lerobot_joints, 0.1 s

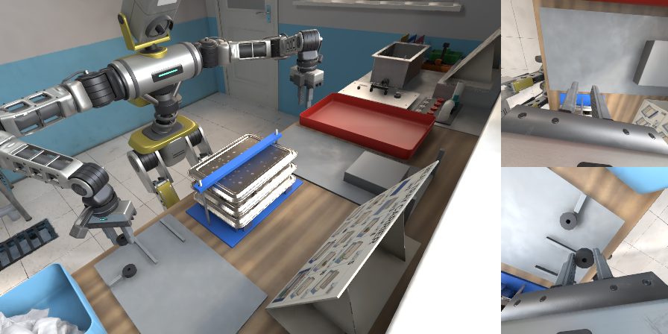R joints 101 80 -117 110 -94 73 -104, 370 -389 876, 1 0 -100, -71 -70 -1, 32. L joints 81 60 -66 97 88 -107 -62, 447 322 1024, 0 0 -100, 99 -14 0, 24. Torso joints 410. Base. Camera 962 -453 1448, -58 54 -61, 72 69 -7
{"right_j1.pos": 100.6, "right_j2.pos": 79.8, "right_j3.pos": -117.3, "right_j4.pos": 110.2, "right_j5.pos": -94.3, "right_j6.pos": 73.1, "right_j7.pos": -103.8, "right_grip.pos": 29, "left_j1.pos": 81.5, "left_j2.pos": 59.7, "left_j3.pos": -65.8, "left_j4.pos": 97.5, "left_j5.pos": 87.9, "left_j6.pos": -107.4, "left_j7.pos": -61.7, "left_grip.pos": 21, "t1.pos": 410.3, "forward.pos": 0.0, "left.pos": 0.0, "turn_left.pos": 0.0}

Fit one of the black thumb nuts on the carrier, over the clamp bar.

{"right_j1.pos": 102.5, "right_j2.pos": 75.5, "right_j3.pos": -114.4, "right_j4.pos": 114.6, "right_j5.pos": -92.3, "right_j6.pos": 77.5, "right_j7.pos": -92.3, "right_grip.pos": 20, "left_j1.pos": 81.5, "left_j2.pos": 59.8, "left_j3.pos": -65.8, "left_j4.pos": 97.4, "left_j5.pos": 88.0, "left_j6.pos": -107.4, "left_j7.pos": -61.6, "left_grip.pos": 21, "t1.pos": 410.2, "forward.pos": -0.1, "left.pos": 0.0, "turn_left.pos": 0.0}
